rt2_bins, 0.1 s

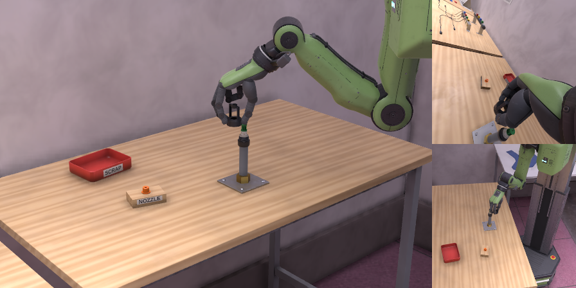R 432 -178 985, 5 0 -100, 99 -9 5, 27, tips 15 25 124, 24 67 125, 6 68 125, -10 42 56. Base. Camera 402 1351 1528, 4 -93 -37, -100 -5 0

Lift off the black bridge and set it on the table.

0 133 141 123 128 128 140 222 128 128 128 128 128 128 128 128 128 128 128 128 128 128 128
